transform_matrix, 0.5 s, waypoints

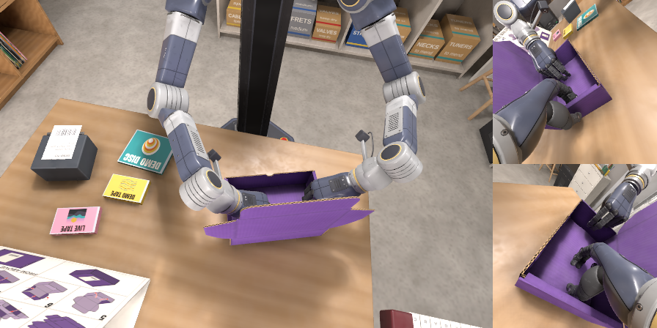R 534 -62 777, 1 0 -100, -10 100 0, 39, tips 10 20 124, 23 73 125, 6 75 125, -10 41 65, -21 40 59. L 510 115 802, 3 -3 -100, -9 100 -4, 8, tips 13 -35 124, 23 -59 124, 6 -57 123, -10 -43 54, -22 -42 51. Base. Camera 786 -120 1475, -50 6 -86, 3 100 5
right matrix: -0.995 -0.098 0.014 0.534 -0.098 0.995 0.005 -0.062 -0.015 0.003 -1.000 0.777; gripper: 0.039; thumb: 0.010 0.020 0.124; index: 0.023 0.073 0.125; middle: 0.006 0.075 0.125; ring: -0.010 0.041 0.065; little: -0.021 0.040 0.059
left matrix: -0.996 -0.085 0.032 0.510 -0.086 0.996 -0.033 0.115 -0.029 -0.035 -0.999 0.802; gripper: 0.008; thumb: 0.013 -0.035 0.124; index: 0.023 -0.059 0.124; middle: 0.006 -0.057 0.123; ring: -0.010 -0.043 0.054; little: -0.022 -0.042 0.051
base: 0.000 0.000 0.000

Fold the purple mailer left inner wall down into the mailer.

right matrix: -0.995 -0.102 -0.005 0.537 -0.102 0.995 0.002 -0.062 0.005 0.002 -1.000 0.778; gripper: 0.040; thumb: 0.015 0.020 0.124; index: 0.024 0.074 0.126
left matrix: -0.995 -0.099 -0.011 0.513 -0.097 0.993 -0.072 0.117 0.018 -0.071 -0.997 0.807; gripper: 0.032; thumb: 0.015 -0.024 0.124; index: 0.024 -0.070 0.125; middle: 0.006 -0.070 0.125; ring: -0.011 -0.040 0.068; little: -0.021 -0.040 0.059
